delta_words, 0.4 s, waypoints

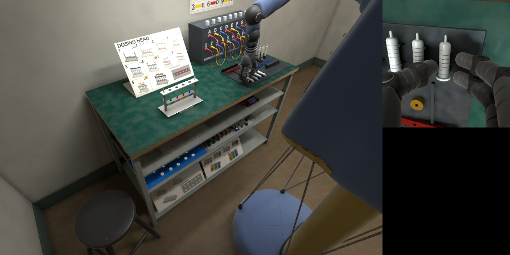R 348 641 1133, 11 99 8, -77 14 -62, 24, tips 0 -24 177, 15 23 178, -15 22 178. Base. Camera 1474, 0 68 73, 100 1 0

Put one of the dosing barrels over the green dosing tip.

R down 1 close 9t500504500i500495500m500495500
